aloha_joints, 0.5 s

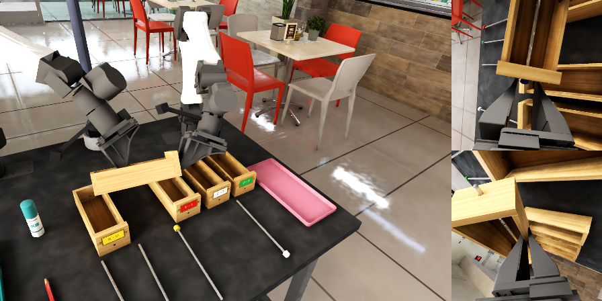R joints 56 1 113 24 101 -44, 339 2 947, 52 44 -73, -83 4 -56, 6. L joints 10 -12 130 26 66 97, 376 133 951, 46 -49 -74, -84 4 -54, 28. Camera 922 -90 1402, -70 45 -56, 49 87 9
[0.179, -0.203, 2.270, 0.446, 1.159, 1.694, 0.38, 0.977, 0.020, 1.969, 0.426, 1.758, -0.771, 0.07]

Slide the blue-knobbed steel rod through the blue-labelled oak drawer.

[-0.072, -0.208, 2.208, 0.616, 1.006, 1.466, 0.38, 0.977, 0.020, 1.969, 0.419, 1.754, -0.771, 0.00]
